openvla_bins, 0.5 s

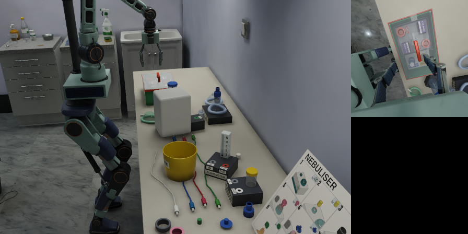R -139 -313 1994, 1 87 49, 99 -8 12, 90. Base. Camera 793, -2 -90 -43

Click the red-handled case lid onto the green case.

done
